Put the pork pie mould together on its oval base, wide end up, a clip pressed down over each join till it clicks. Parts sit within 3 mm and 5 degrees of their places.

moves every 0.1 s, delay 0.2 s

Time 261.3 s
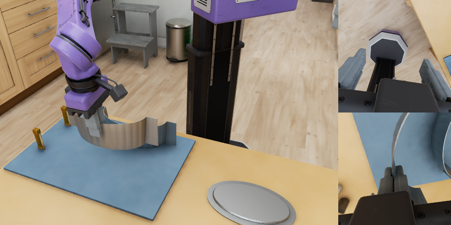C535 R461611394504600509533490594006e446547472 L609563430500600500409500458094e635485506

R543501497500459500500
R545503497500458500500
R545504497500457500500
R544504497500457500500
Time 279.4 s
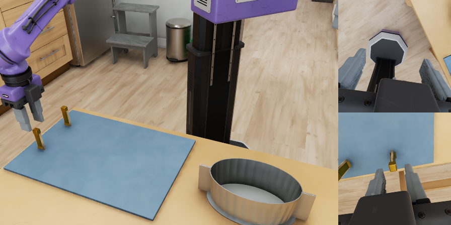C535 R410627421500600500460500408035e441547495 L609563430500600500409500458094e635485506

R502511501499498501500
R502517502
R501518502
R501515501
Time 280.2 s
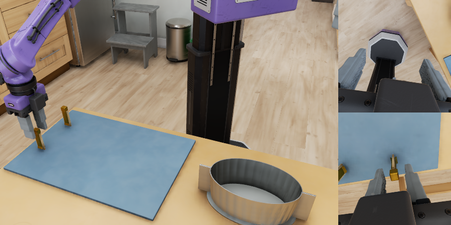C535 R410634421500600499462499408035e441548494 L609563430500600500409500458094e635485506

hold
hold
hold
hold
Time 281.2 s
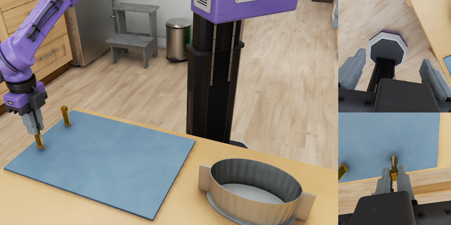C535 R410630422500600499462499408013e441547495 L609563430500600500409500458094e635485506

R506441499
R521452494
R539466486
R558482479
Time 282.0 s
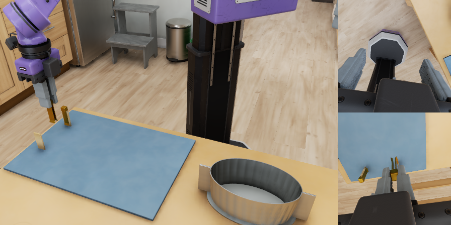C535 R430607415499600499462499408013e441541499 L609563430500600500409500458094e635486506

R580500473
R579500473
R579500473
R579500473
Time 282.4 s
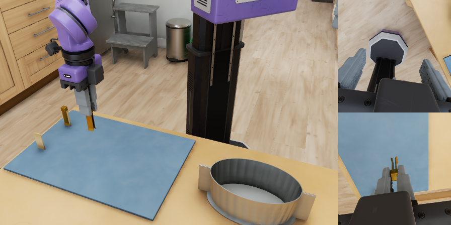C535 R457607406499600499462499408013e441540490 L609563430500600500409500458094e635486506

R579500473
R579500473
R579500473
R579500473
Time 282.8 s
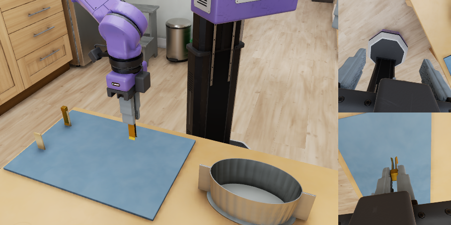C535 R483607397499600500462499408013e445542474 L609563430500600500409500458094e635485506

R577501474
R568507477
R556514481
R537517487
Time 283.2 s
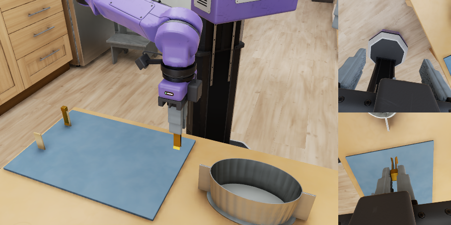C535 R509608388499600500462500408013e455545455 L609563430500600500409500458094e635485506

R520515493
R507509497
hold
R500501500
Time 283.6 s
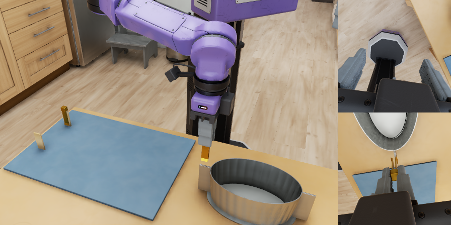C535 R522613384499600500462499408013e465547445 L609564430500600500409500458094e635485506

hold
hold
R499503500
R499506499500499499500
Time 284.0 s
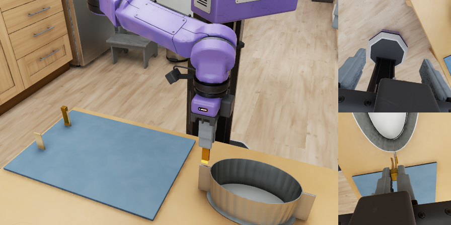C535 R522613384500600499462499408013e465547444 L609563430500600500409500458094e635486506

R499511499
R499513499
R500519500500500500500
R500523500
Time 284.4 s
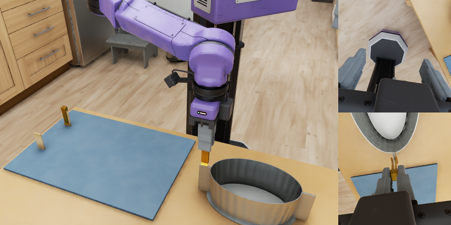C535 R522616384500600500462500407013e465547444 L609563430500600500409500458094e635486506

R501527500
R500527500
R500524500
R499520501
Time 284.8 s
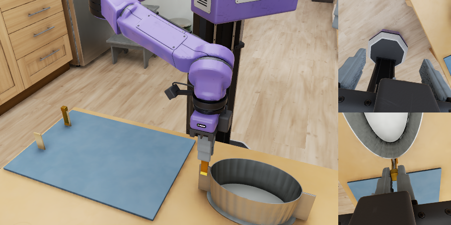C535 R522623383500600500462500407013e466549444 L609563430500600500409500458094e635486506

R500516501
R500513501
R500512500
R500511500
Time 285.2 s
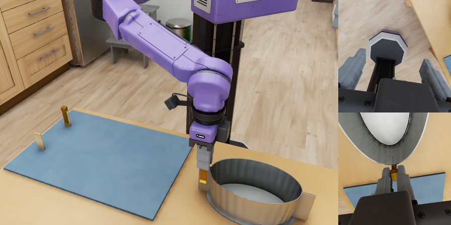C535 R522629383500600499462499407013e467550443 L609563430500600500409500458094e635485506

R500507500
R500503500
R500500500
R500497500
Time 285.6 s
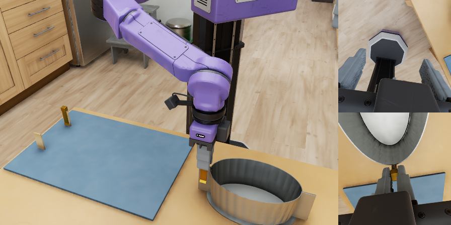C535 R522629384500600499462499407013e467550443 L609563430500600500409500458094e635485506

hold
hold
hold
hold
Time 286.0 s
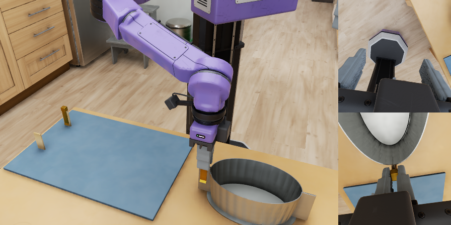C535 R522629383500600500462500407013e467550443 L609564430500600500409500458094e635486506

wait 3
R500500501
hold
R500501501500500500523
R500500500
hold
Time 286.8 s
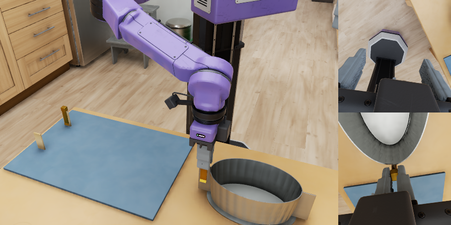C535 R522629384500600500462500407013e467550443 L609563430500600500409500458094e635486506

hold
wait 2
R500495500
R500487501
R499472502
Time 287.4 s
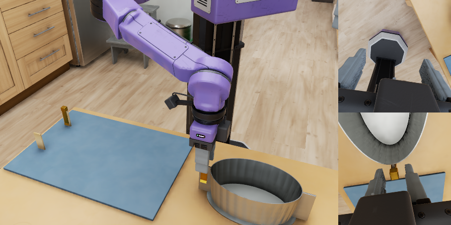C535 R522629383500600500462500407036e467550443 L609563430500600500409500458094e635486506

R495461504
R482462512
R467472522
R451486533
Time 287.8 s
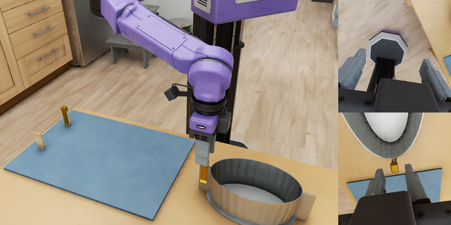C535 R521621384500600499462500407036e465548444 L609563430500600500409500458094e635486506

R442496539
R436501543501501500500
R435503544e467490563 Le500499500
R435503544
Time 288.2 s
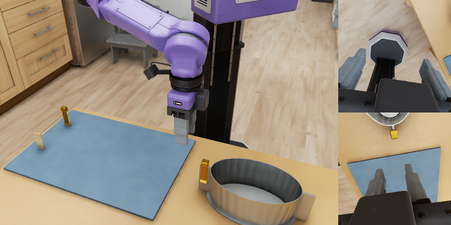C535 R508614393500600499462499407036e454545456 L609563430500600500409500458094e635486506

R435503544
R435503544
R435503545
R435504545
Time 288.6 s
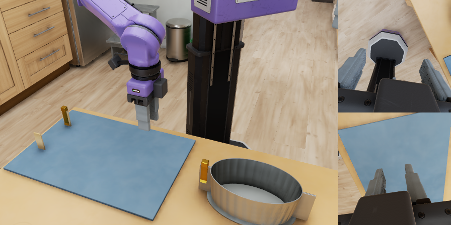C535 R486615407500600499462500408036e444541477 L609563430500600500409500458094e635485506

R435503544
R435503544500501500500
R436503544
R436503544
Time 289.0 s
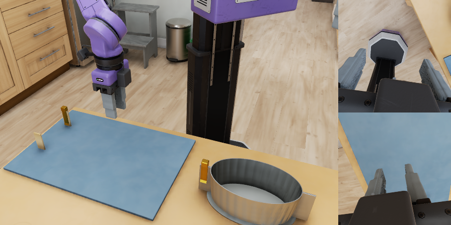C535 R464616421500600500462500408036e441539499 L609563430500600500409500458094e635485506

R436503543
R437505542
R441508540
R452517534
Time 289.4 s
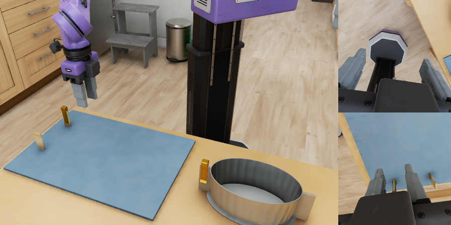C535 R443617436501600499461499408036e443538517 L609563430500600500409500458094e635485506

R464524525e503514510
R478525515
R488519508
R495511504
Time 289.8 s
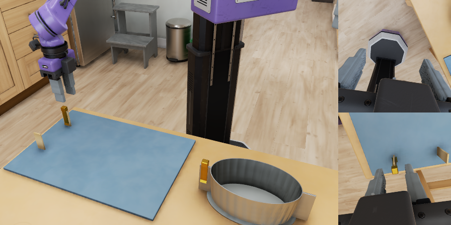C535 R425622447501600499461500408036e446540525 L609563430500600500409500458094e635485506

R499504501
hold
hold
hold
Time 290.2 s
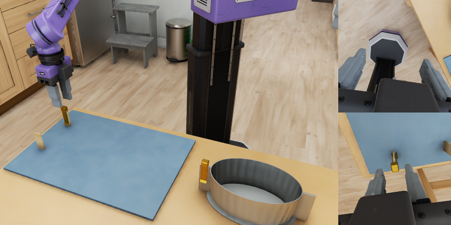C535 R422627450501600499461500408036e446543525 L609563430500600500409500458094e635485506

R500505500
R500511500501500500500
R500517500
R500518500
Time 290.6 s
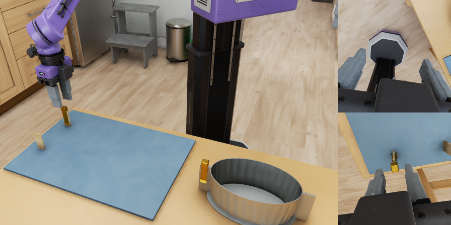C535 R422628449500600500461500408036e446543524 L609563430500600500409500458094e635485506

R500515500e497497493
R500509500e498493494
Re499492496
hold
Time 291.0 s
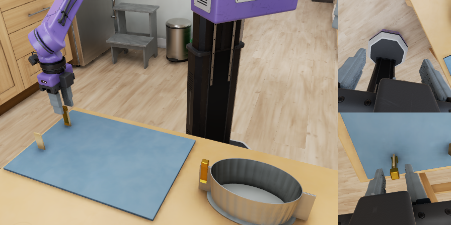C535 R422633449501600500461501408036e445544523 L609563430500600500409500458094e635485506

hold
R500500500500500500464
hold
hold
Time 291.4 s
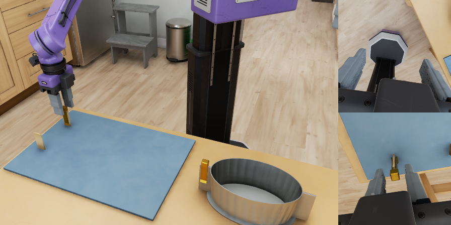C535 R422634449500600500461500408036e444543521 L609563430500600500409500458094e635485506

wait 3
R500495500
R500487500
R500472500
R500457500
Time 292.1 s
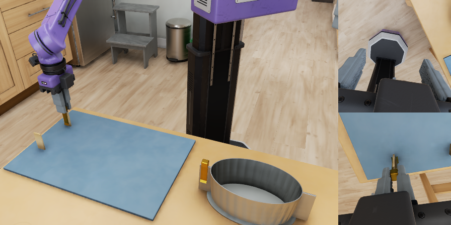C535 R422634449501600500461501408013e444542521 L609563430500600500409500458094e635485506

R501446499e506478512
R504443498e506479510
R515451491
R528463483
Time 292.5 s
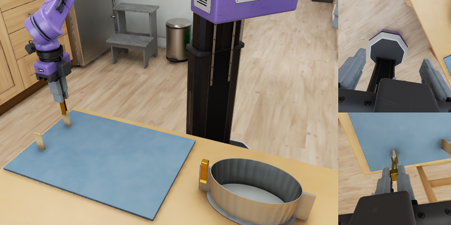C535 R422622449500600500461500408013e446537524 L609563430500600500409500458094e635485506

R545479473
R558490465
R566497461
R568500460e490498462
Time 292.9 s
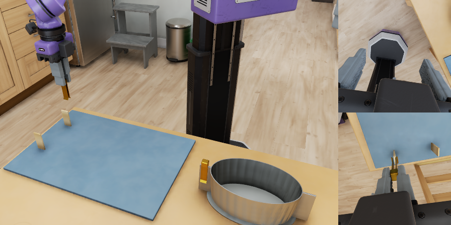C535 R429608445500600500461500408013e446531524 L609563430500600500409500458094e635485506

R569500460
R569500460
R569500460
R569500460
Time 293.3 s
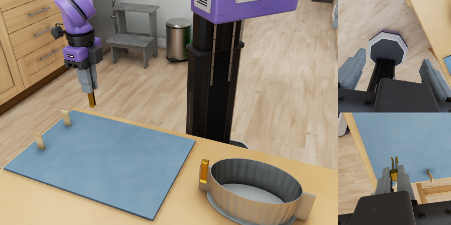C535 R451607432500600501461501408013e443529512 L609563430500600500409500458094e635485506

R569500460
R569500460
R569500460
R569500460
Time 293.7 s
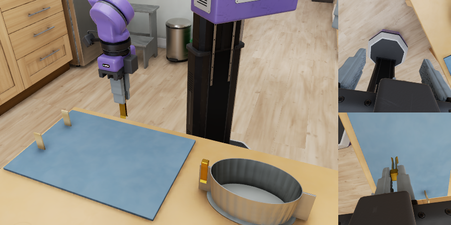C535 R475607419500600501461501408013e442531493 L609563430500600500409500458094e635485506

R568500459
R568499459
R568499459
R569499460
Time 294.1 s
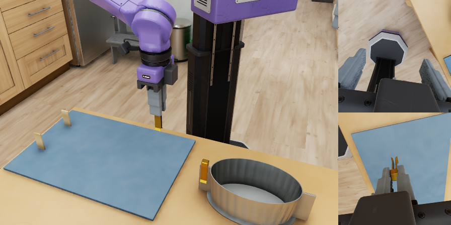C535 R498607405500600501461501408013e447540470 L609563430500600500409500458094e635485506

R569499460
R569500460
R568500459e560518452
R568500459e565516457
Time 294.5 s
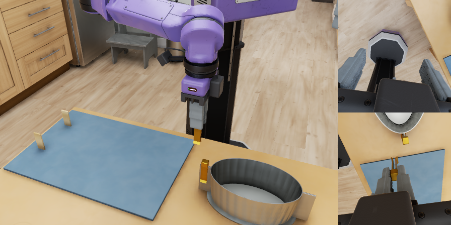C535 R521607392500600501461501408013e460549449 L609563430500600500409500458094e635485506

R568499459
R568500460
R567500460
R565501461e584500480
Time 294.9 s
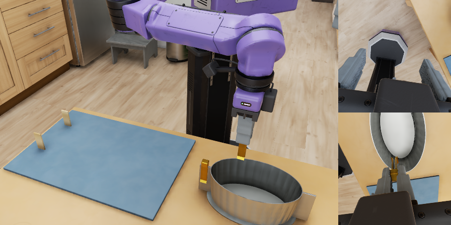C535 R544607378500600502461502408013e482554434 L609563430500600500409500458094e635485506

R557507465e579501490
R546514472e572502496
R529517482
R515514489
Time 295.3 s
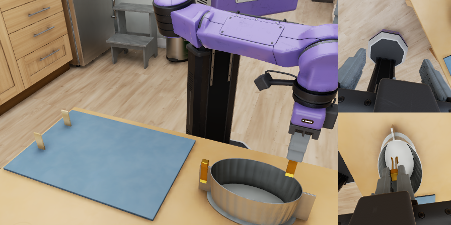C535 R566608366500600502461502408013e509554427 L609563430500600500409500458094e635485506

R504508494
R499504497499499500500
hold
hold
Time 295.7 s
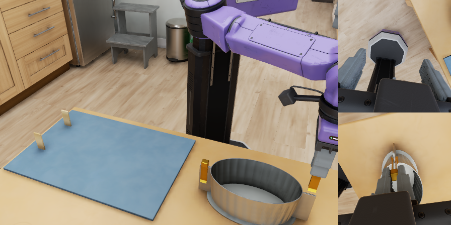C535 R574613361500600501461501408013e523555427 L609563430500600500409500458094e635485506

hold
R501503501
R501506502500499500500
R502510502
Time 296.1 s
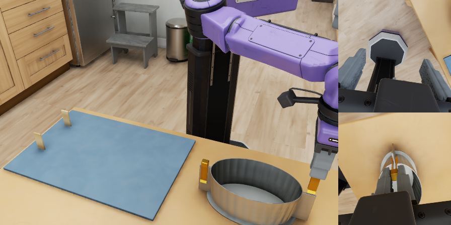C535 R574613361500600500461500408013e523555427 L609563430500600500409500458094e635485506

R501513502
R500519501
R500524500
R500527500
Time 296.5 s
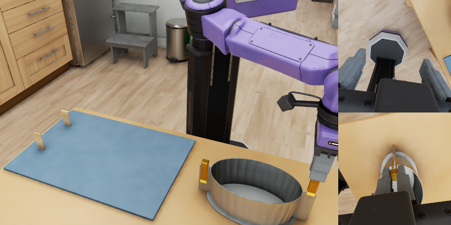C535 R574616361500600500462501407013e523556428 L609563430500600500409500458094e635485506

R501527500
R500524500
R500520500
R500515500
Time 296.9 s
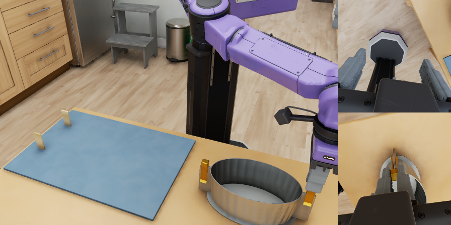C535 R575626362500600501462501407013e526560429 L609563430500600500409500458094e635485506

R500513500
R499512501
hold
R500507500
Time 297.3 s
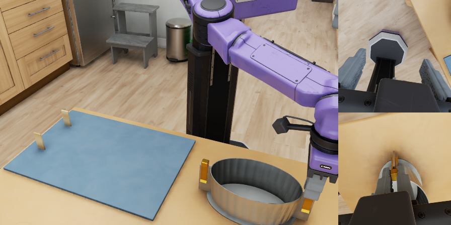C535 R575629361501600500462500407013e528560429 L609563430500600500409500458094e635485506

R499503500
R500499500e496503500
R500497500
R500496500
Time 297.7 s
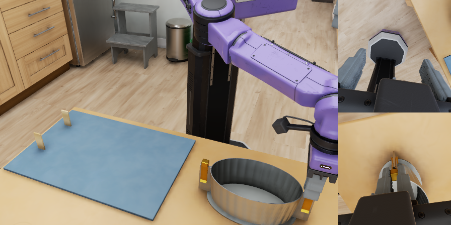C535 R575629361500600500462500407013e528560429 L609563430500600500409500458094e635485506

hold
hold
hold
hold
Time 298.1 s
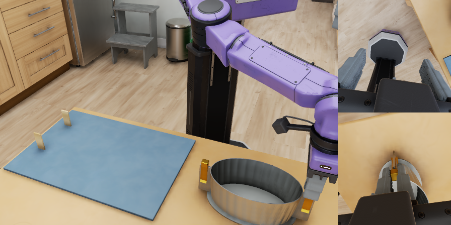C535 R574629361501600500462501407013e526561429 L609563430500600500409500458094e635485506

hold
R500500501
R500502501
hold
R500501501500500500523
hold
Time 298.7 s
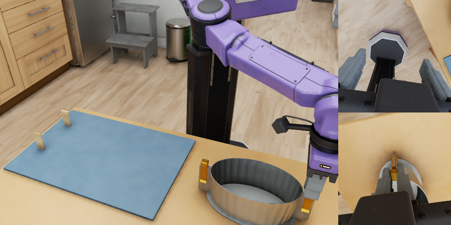C535 R574629361501600500462500407013e526561429 L609563430500600500409500458094e635485506

hold
hold
hold
R500497500
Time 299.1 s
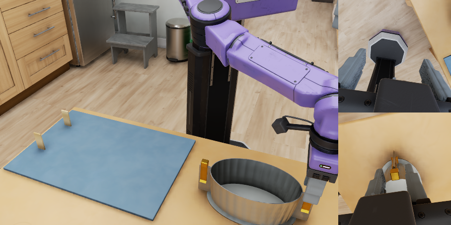C535 R574629361501600500462500407036e526561429 L609563430500600500409500458094e635485506

R500491500
R500477500
R499464502500500500520
R495455509e474488494
R491452519501500500540
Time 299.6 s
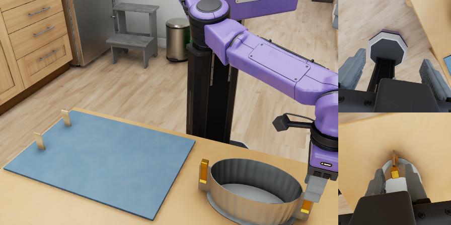C535 R575626361501600500462500407036e525560429 L609563430500600500409500458094e635485506

R487456530501500500531
R484462535501500500518
R486474531
R490484522
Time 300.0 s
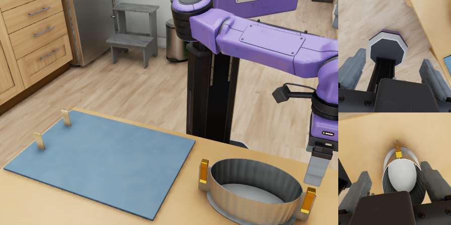C535 R572611366501600500462500407087e514556427 L609563430500600500409500458094e635485506

R495493512501500501500
hold
hold
hold
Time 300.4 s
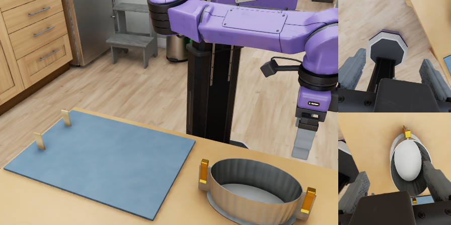C535 R568604375501600500462500407094e503553427 L609563430500600500409500458094e635485506

hold
hold
hold
hold
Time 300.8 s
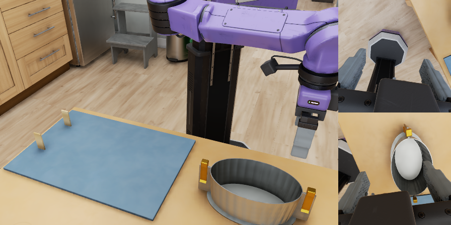C535 R568604375500600500462501407094e503553427 L609563430500600500409500458094e635485506

hold
hold
hold
hold
